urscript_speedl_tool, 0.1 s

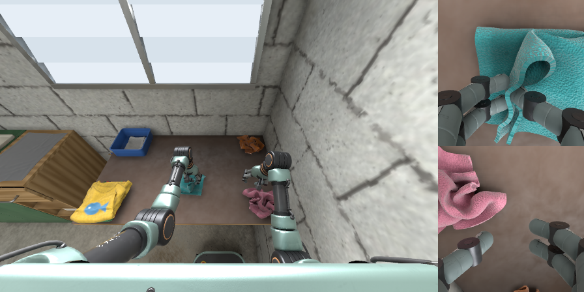R 161 664 327, -21 97 14, -91 -24 32, 36, tips 0 -27 145, 12 26 147, -12 26 146. L -141 775 383, 11 99 -10, -99 12 9, 0, tips 0 8 142, 12 -9 146, -12 -8 145. Base. Head 0 50. Camera 826, 0 77 64, 100 0 0

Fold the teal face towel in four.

speedl(in_tool([0.000, 0.000, 0.000, 0.00, 0.00, 0.00]), a=5) # right
rq_move(183) # right
set_thumb([0.000, 0.000, 0.000]) # right
set_index([0.000, 0.000, 0.000]) # right
set_middle([0.000, 0.000, 0.000]) # right
speedl(in_tool([0.000, -0.012, 0.037, 0.00, 0.00, 0.00]), a=5) # left
rq_move(255) # left
set_thumb([0.000, 0.000, 0.000]) # left
set_index([0.000, 0.000, 0.000]) # left
set_middle([0.000, 0.000, 0.000]) # left
set_base([0.000, 0.000, 0.00])
set_head([0.00, 0.00])
